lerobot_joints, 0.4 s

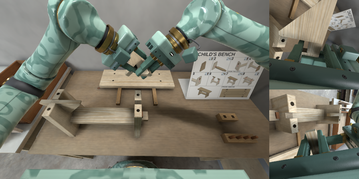R joints 95 40 -73 112 -85 80 32, 406 -24 1096, -19 67 -72, -20 69 70, 17. L joints 75 24 -48 120 -135 101 68, 438 -20 1108, 20 -68 -71, 18 -68 71, 48. Torso joints 300. Base. Head 0 52. Camera 157 0 1328, 61 0 -79, 0 -100 0
{"right_j1.pos": 95.1, "right_j2.pos": 39.7, "right_j3.pos": -72.8, "right_j4.pos": 112.1, "right_j5.pos": -85.2, "right_j6.pos": 79.9, "right_j7.pos": 31.7, "right_grip.pos": 16, "left_j1.pos": 75.4, "left_j2.pos": 23.7, "left_j3.pos": -47.5, "left_j4.pos": 119.8, "left_j5.pos": -134.7, "left_j6.pos": 100.7, "left_j7.pos": 67.8, "left_grip.pos": 44, "t1.pos": 299.8, "forward.pos": 0.0, "left.pos": 0.0, "turn_left.pos": 0.0, "pan.pos": 0.1, "tilt.pos": 52.0}

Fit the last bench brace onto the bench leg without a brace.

{"right_j1.pos": 95.9, "right_j2.pos": 39.5, "right_j3.pos": -73.4, "right_j4.pos": 112.5, "right_j5.pos": -86.1, "right_j6.pos": 80.4, "right_j7.pos": 31.0, "right_grip.pos": 0, "left_j1.pos": 77.0, "left_j2.pos": 28.4, "left_j3.pos": -43.3, "left_j4.pos": 121.7, "left_j5.pos": -129.5, "left_j6.pos": 103.3, "left_j7.pos": 65.9, "left_grip.pos": 44, "t1.pos": 299.8, "forward.pos": 0.1, "left.pos": 0.0, "turn_left.pos": 0.0, "pan.pos": 0.2, "tilt.pos": 52.0}
